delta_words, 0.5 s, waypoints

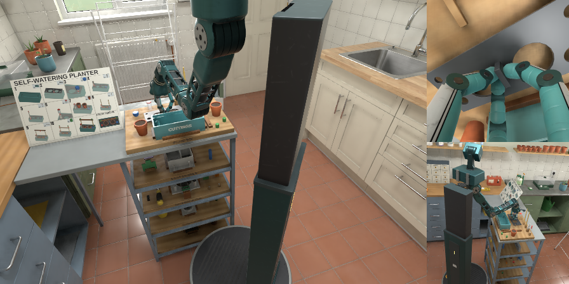R -275 601 1068, -1 100 0, 78 0 -62, 4, tips 0 -6 152, 15 8 152, -6 4 152. Base. Camera 661, -3 61 79, 100 4 0

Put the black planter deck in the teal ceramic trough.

R right 41 up 90 near 68 tipright 1 close 3t500516491i482490490m519489487 B500500500
